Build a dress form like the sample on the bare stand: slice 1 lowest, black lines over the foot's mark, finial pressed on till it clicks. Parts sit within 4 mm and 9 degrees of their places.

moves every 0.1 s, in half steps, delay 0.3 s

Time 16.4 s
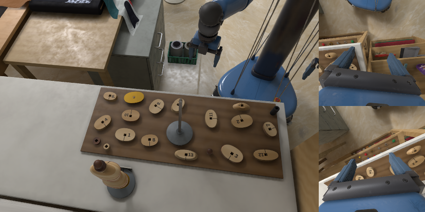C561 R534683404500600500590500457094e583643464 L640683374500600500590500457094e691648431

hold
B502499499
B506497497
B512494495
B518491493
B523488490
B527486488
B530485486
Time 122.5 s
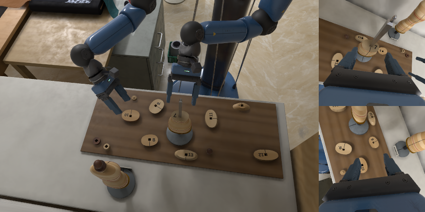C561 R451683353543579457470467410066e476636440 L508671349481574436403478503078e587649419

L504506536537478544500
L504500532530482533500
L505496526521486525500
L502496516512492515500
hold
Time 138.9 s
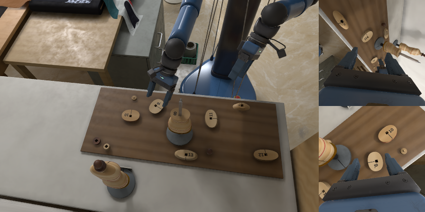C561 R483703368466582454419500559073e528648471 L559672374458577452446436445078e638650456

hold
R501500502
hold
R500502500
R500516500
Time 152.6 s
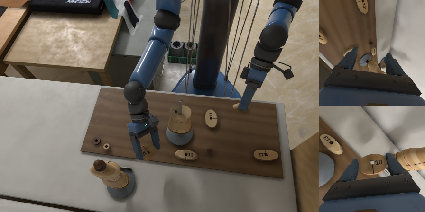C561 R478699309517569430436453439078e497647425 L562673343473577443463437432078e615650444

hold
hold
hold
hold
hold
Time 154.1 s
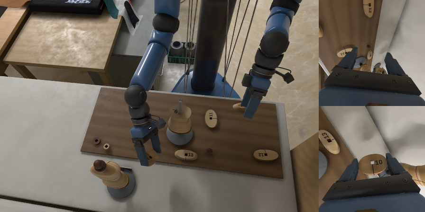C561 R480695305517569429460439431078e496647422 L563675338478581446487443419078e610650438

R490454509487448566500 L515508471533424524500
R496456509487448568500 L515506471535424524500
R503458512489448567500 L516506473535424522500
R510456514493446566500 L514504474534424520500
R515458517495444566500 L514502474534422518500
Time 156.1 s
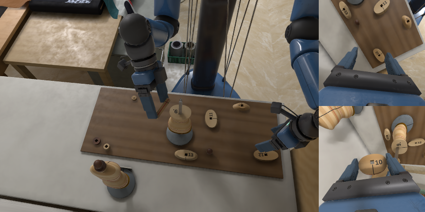C561 R491643329521583449529545584078e496646417 L575676314472595513575513565078e603630384

R526498514481438553500
R530504511480442555500
R529508507477444560500
R528508505477448562500
R526506505477452562500
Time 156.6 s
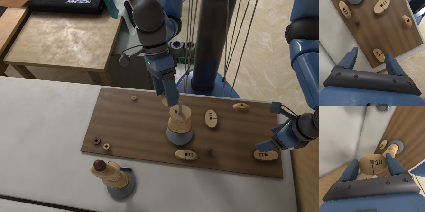C561 R497640334514584448453552571078e499647420 L575676314472595513575513565078e603630385

R520504507480460557500
R517504508482470550500
R512504507487480537500
R507504504490486525500
R504504501495492512500
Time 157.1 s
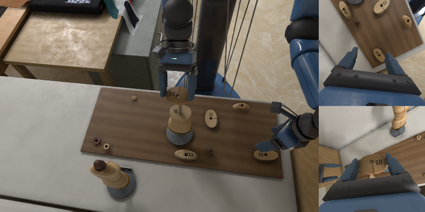C561 R504641336495575434406519528078e504650435 L575676314472595513575513565078e603630385

hold
R500500500500500500500
hold
hold
R500502500
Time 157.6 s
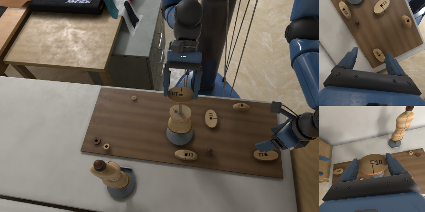C561 R506642337489568427401501516078e504650443 L575676314472595513575513565078e603630385

R502504499
R502510499
R500514500
R500518500
R500522500
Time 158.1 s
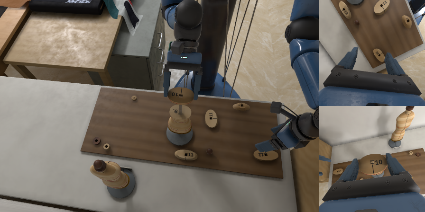C561 R506643337488568427401501516078e504650443 L575676314472595513575513565078e603630385

R500530500
R499540502
R498556501
R500566500
R500562500
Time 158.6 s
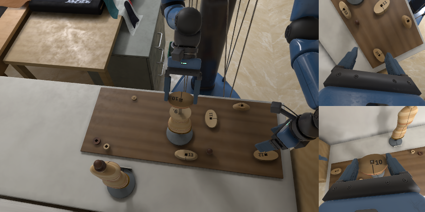C561 R506650336488568427401501516078e503650447 L575676314472595513575513565078e603630385

R500552500
R500538500
R500526500502500499516
R500512500
hold
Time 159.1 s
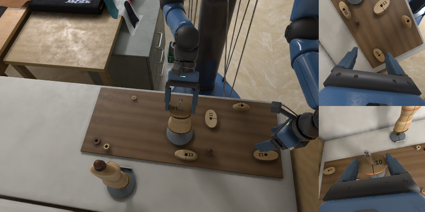C561 R506666336488568427401501516078e502649455 L575676314472595513575513565078e603630385

hold
hold
hold
hold
hold
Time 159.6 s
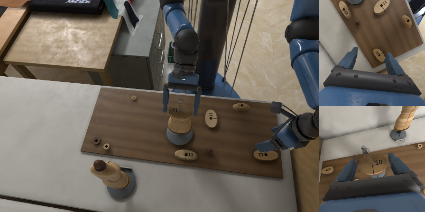C561 R506668336488568428401501516094e502649455 L575676314472595513575513565078e603630385

R502486514
R506472529
R511470549503506495500
R517478562507514488500 L501498502
R524508560513528478500
R532540549519544470500
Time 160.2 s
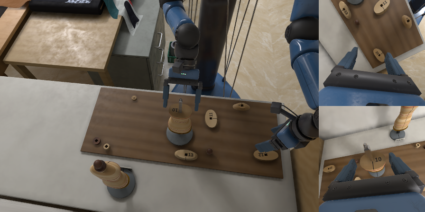C561 R507665341488569428401501517094e502649457 L575676314472595513575513565078e603630385

R536558534519552470500
R536562517519556476500
R537566507517560485500
R539570500516560491500
R540570495514560498500
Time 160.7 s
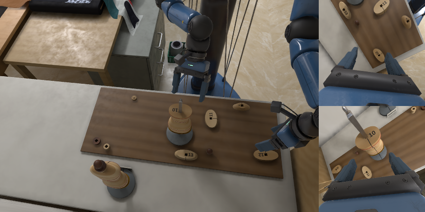C561 R515672354482581444416518552094e498648459 L575676314472595513575513565078e603630385

R542570493512562505500
R545568492510560514500
R547562491508556521500
R544550494507550525500
R539540500505542528500
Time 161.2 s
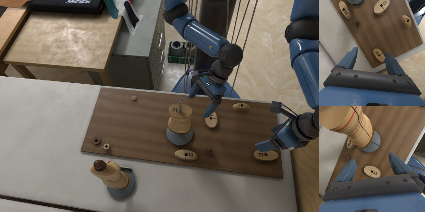C561 R526692353458586472460510591094e506650439 L575676314472595513575513565078e603630385

R532530504504532524500
R524520506504526522500
R514516507502518516500
R507516504503510510500
R503510503
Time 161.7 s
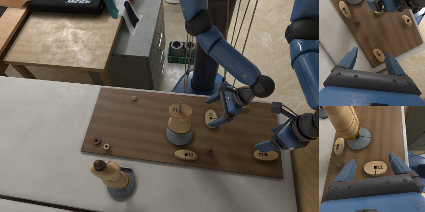C561 R537703352432573498498501600094e526643416 L576676314472595513575513565078e603630385

R502502501
R501500502500500500500
R500500500
hold
R500502500
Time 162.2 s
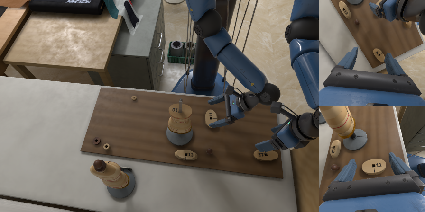C561 R538706353427568504505500600094e533638408 L575676314472595513575513565078e603630385

R498516501
R498532501
R500538500
R500538500499500498479
R500528500
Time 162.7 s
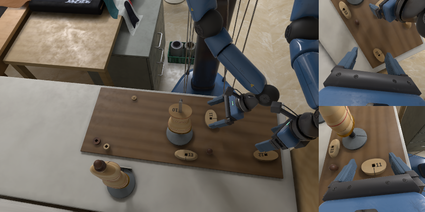C561 R538709353427568504505500600094e534638408 L575676314472595513575513565078e603630385

R500514500
R500504500
hold
hold
hold
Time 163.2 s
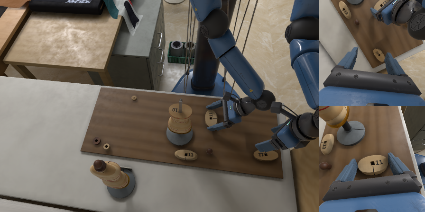C561 R538716353427568504506500600084e537634403 L575676314472595513575513565078e603630385

hold
R500486500
R500470500498496501500
R503456495493484498500
R502450491488470495500
R494448493489462490500
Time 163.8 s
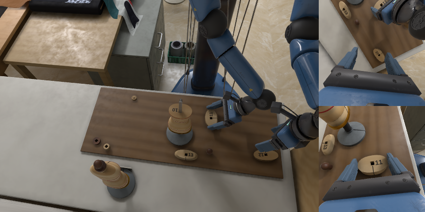C561 R538714353427569504505500600083e536635404 L576676314472595513575513565078e603630385

R487448497491460488500
R477446500494462485500
R468442504499464480500
R461434510503462472500
R458422511506460467500 L500500500
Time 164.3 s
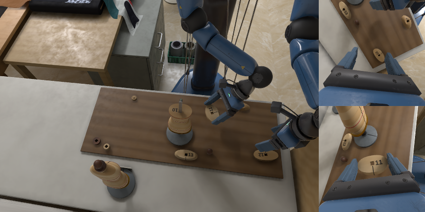C561 R537700352437574477476510596083e523646422 L575676314472595513575513565078e603630385

R458410511505460465500
R462400504504460470500
R464392497502458483500
R463386487497462505500
R462384481492466525500
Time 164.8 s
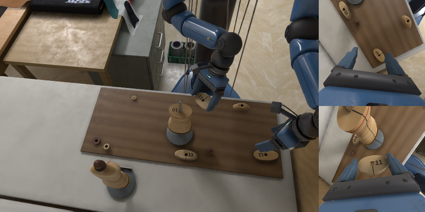C561 R526679354473589463446518582083e505650441 L575676314472595513575513565078e603630385

R459386480487468543500
R456396475484466550500
R456420460483458544500
R459450449484452533500
R467482447486454516500
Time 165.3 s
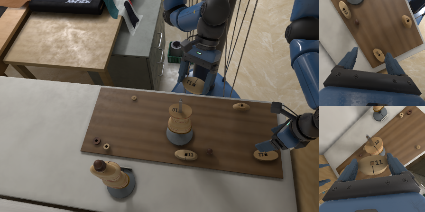C561 R515648350473582449419509557083e506650438 L576676314472595513575513565078e603630385

R476504450488460503500
R486516464491472496500
R494516479494484493500
R499510490
R499502498
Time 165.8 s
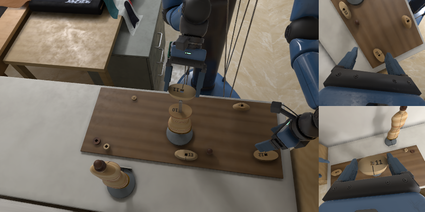C561 R506641337483569430402497521083e505650439 L575676314472595513575513565078e603630385

hold
hold
R500508500
R500518500
R501520502
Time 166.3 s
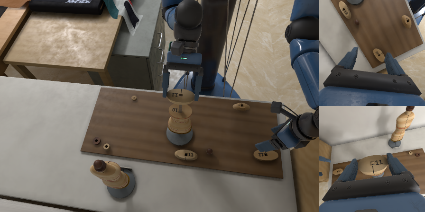C561 R506642336488569428401500516083e504650441 L576676314472595513575513565078e603630385

R501520502
R501526502
R500534500
R500546500
R500556500
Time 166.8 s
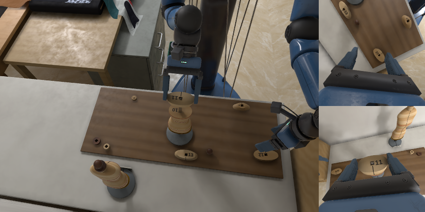C561 R506647336488569428401500516083e504650444 L575676314472595513575513565078e603630385

R500554500
R500546500
R501534502
R500524500500500500511
R500510500
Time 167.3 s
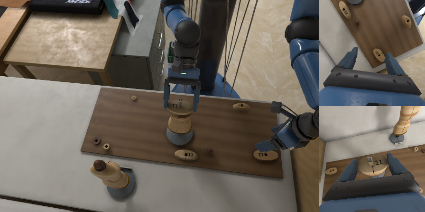C561 R506661336488569428401500516083e503650451 L575676314472595513575513565078e603630385

hold
hold
hold
R500500500
hold
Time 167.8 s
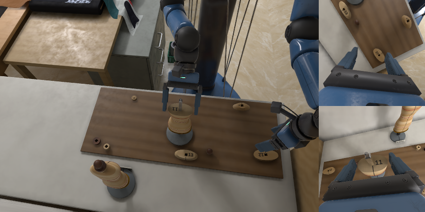C561 R506665336488569428401500516094e503650453 L575676314472595513575513565078e603630385

hold
R502486514 L486508502501492487484
R504472532 L470516504501482473500
R508472552498506492500 L456520508500476461500
R509482566497514482500 L453520509501474456500
R511508572499520473500 L457516509498476461500
R510530570500524469500 L467510509496482470500
R511534557501522473500 L485506504498490484500
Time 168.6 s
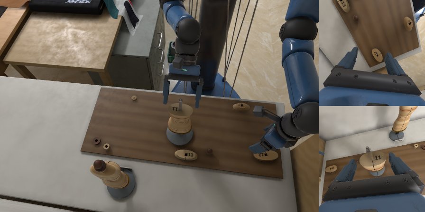C561 R507661342488568428402502518094e501649458 L570680314488599512568499573078e597629385

R509526543501516479500
R506516523501508487500
hold
R500500500
hold
